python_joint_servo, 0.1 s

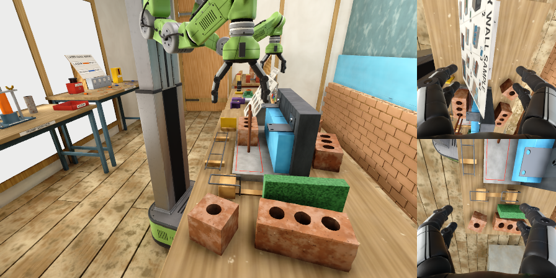R joints 28 -28 86 55 118 150 73, 415 -377 1049, 0 0 -100, 96 30 0, 120, tips 18 -68 146, 18 68 147, -18 68 147, -18 -68 147. L joints 28 -23 75 66 75 -165 -115, 415 372 1050, 0 0 -100, 95 31 0, 106, tips 18 61 146, 18 -61 147, -18 -61 147, -18 61 147. Torso joints 832. Base. Camera 553 -922 1167, -36 84 -40, 92 38 -3
right.servo_j([0.494, -0.481, 1.508, 0.953, 2.062, 2.618, 1.269])
right.gripper.move(0.120)
right.move_thumb(0.018, -0.068, 0.146)
right.move_index(0.018, 0.068, 0.147)
right.move_middle(-0.018, 0.068, 0.147)
right.move_ring(-0.018, -0.068, 0.147)
left.servo_j([0.480, -0.393, 1.304, 1.157, 1.307, -2.875, -2.000])
left.gripper.move(0.106)
left.move_thumb(0.018, 0.061, 0.146)
left.move_index(0.018, -0.061, 0.147)
left.move_middle(-0.018, -0.061, 0.147)
left.move_ring(-0.018, 0.061, 0.147)
torso.move(0.832)
base.move(0.000, 0.000, 0.000)

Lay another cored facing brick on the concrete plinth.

right.servo_j([0.490, -0.481, 1.508, 0.953, 2.060, 2.619, 1.270])
right.move_middle(-0.018, 0.068, 0.146)
left.servo_j([0.482, -0.388, 1.300, 1.156, 1.306, -2.874, -2.002])
base.move(0.009, -0.052, 0.044)
